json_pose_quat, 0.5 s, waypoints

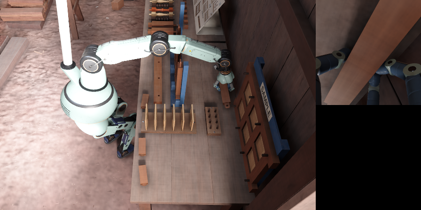R 523 -503 23, 17 -14 -98, 76 -61 22, 32, tips 0 -38 146, 6 16 139, -7 16 139. Base. Camera -452 -1055 1289, 37 45 -81, 77 -63 0
{"arm": {"position": [0.523, -0.503, 0.023], "rotation": [0.100, 0.896, 0.430, 0.049], "gripper": 0.032, "thumb": [0.000, -0.038, 0.146], "index": [0.006, 0.016, 0.139], "middle": [-0.007, 0.016, 0.139]}, "base": [0.000, 0.000, 0.000]}

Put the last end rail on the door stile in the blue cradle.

{"arm": {"position": [0.523, -0.502, 0.041], "rotation": [0.103, 0.896, 0.428, 0.048], "gripper": 0.017, "thumb": [0.000, -0.002, 0.131], "index": [-0.007, -0.005, 0.126], "middle": [0.006, -0.005, 0.126]}}
